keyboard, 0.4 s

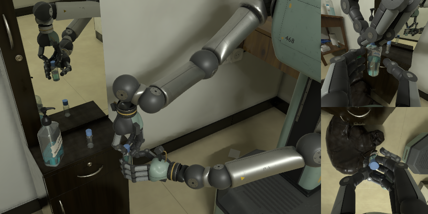R -82 747 784, 0 100 1, 78 0 62, 10, tips 0 -14 144, 23 10 147, 0 13 146, -23 -1 143. L -82 809 792, -93 8 36, 36 2 93, 43, tips 0 30 144, 23 -30 147, 0 -30 147, -23 -30 146. Camera 896, 2 59 80, 100 -3 0

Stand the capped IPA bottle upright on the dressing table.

R> x10 thumb 0 1 -1 L> z8 thumb 0 -1 1 middle 0 1 0 ring 0 1 0
